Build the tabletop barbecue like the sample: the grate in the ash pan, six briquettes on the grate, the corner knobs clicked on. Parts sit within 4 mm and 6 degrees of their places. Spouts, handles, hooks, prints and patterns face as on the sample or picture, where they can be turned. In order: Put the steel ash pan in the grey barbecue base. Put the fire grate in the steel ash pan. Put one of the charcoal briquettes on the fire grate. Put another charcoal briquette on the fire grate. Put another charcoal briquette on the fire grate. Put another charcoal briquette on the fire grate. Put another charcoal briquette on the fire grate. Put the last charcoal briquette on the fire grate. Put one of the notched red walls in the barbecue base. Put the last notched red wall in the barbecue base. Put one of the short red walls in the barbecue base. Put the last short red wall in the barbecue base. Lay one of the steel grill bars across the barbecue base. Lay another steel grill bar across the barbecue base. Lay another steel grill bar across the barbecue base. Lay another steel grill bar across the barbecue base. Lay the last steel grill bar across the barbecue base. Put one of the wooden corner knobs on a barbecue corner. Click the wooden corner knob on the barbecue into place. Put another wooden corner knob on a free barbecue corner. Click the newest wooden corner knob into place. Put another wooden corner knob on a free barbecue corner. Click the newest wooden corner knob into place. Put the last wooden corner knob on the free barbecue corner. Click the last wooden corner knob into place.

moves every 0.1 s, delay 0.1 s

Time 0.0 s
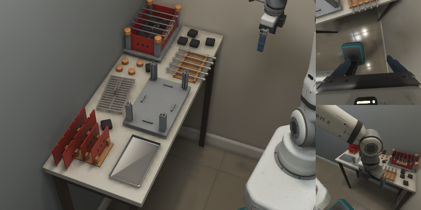C547 R598754565500600500551500586110e609647485

hold
B503500496
B510500485
B520499469
R499501502 B530499452
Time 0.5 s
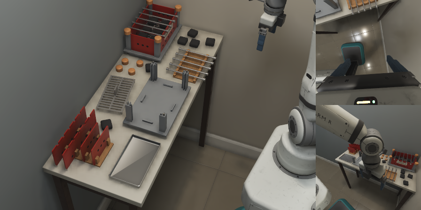C547 R598754567500600500553500585110e607647488

R500501501 B538499437
R501500500 B544498424
B547497413
B547496409
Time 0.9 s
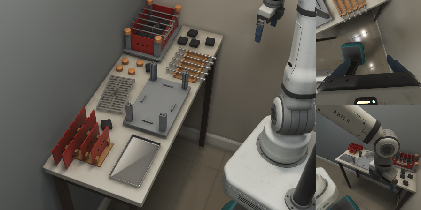C547 R601754581500600500565500576110e598647500

B544495409
B540493418
B533492434
B523491454
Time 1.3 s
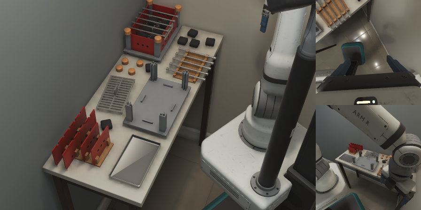C547 R612754591500600500579500561110e593647513

R500499499 B512489481
hold
R500500499
hold
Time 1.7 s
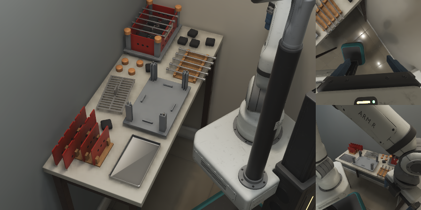C547 R615754592500600500581500558110e592647515

hold
hold
hold
hold
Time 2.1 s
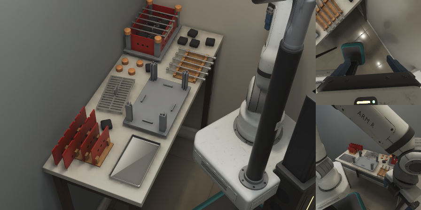C547 R614754592500600500581500558110e592647515

hold
R489503497500502500460 B500500500
R477506493500504500460
R464510488500505500460
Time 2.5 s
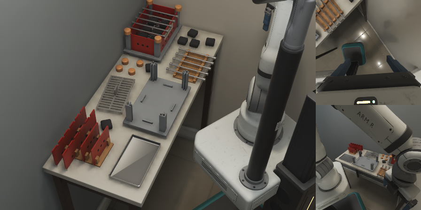C547 R610755590500600500583500556100e591647513

R456513485500507500460
R452514483500508500460
R452513481500508500460
R452514481500507501460
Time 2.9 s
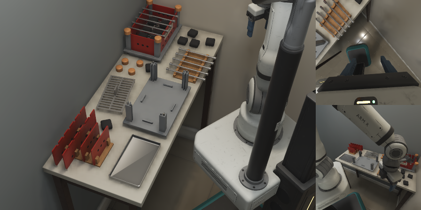C547 R590761584501600500589499546064e585646509

R452515480500507501460
R453515479500508501467
R453514478500508501500
R454514477500508501500
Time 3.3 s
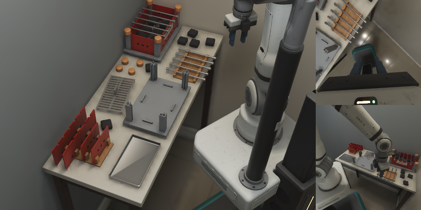C547 R569767575500600501593500536028e581645507

R454514476500508500500
R455515475500508500500
R455515474500508501500
R456515473500508501500
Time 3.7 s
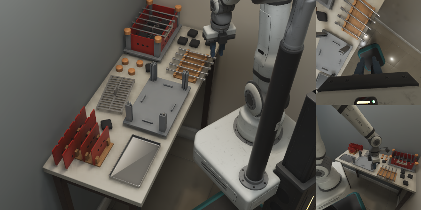C547 R550774564501600501597499524022e575645507

R457514472500508501500
R457515471499508501500
R458515470499508501500
R458515469500507501500
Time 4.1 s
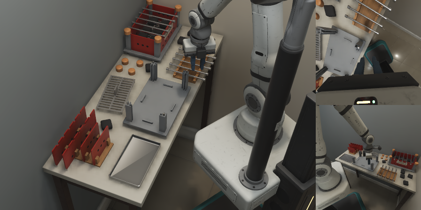C547 R532780552500600500599499513022e567647508

R459515468500507501500
R460515467499508501500
R460515467499508501500
R461515465500508501500
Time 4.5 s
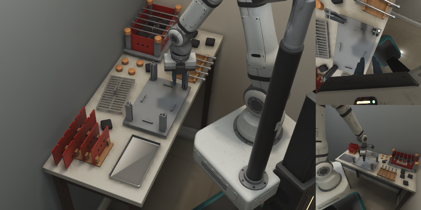C547 R514787538500600500600500501022e555650507

R462515464500508500500
R463515464500508500500
R463515463499508501500
R464514462499508501500
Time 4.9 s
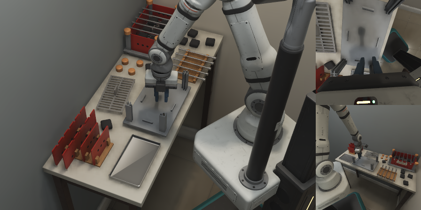C547 R499793522500600501599500489022e542654503

R465514461500508501500
R466515460500508501500
R467515459499508501500
R467515459499508500500
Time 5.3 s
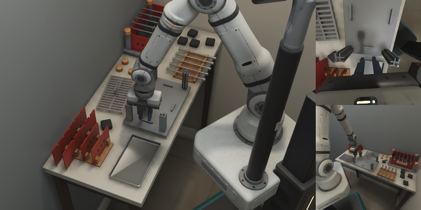C547 R484800504500600501597500477022e530659496

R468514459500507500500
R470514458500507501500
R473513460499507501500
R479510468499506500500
